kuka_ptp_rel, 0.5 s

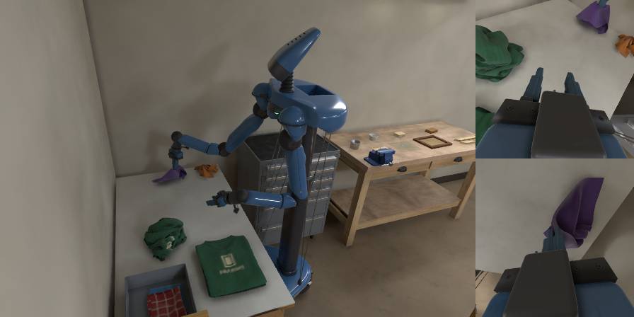R joints 20 32 76 2 -102 -57, 614 -402 151, 12 -1 -99, 60 -79 9, 2. L joints -4 -21 124 43 -58 -50, 439 57 169, 61 -63 -48, -72 -69 0, 45. Torso joints 749. Base. Camera 666 1447 1206, -23 -85 -48, -97 24 3

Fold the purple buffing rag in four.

R: PTP_REL {A1 -5.03, A2 -3.16, A3 18.04, A4 1.02, A5 -8.46, A6 -6.95}
R: GRIP(3.2)
L: PTP_REL {A1 -0.91, A2 1.15, A3 -2.39, A4 1.86, A5 1.22, A6 -2.05}
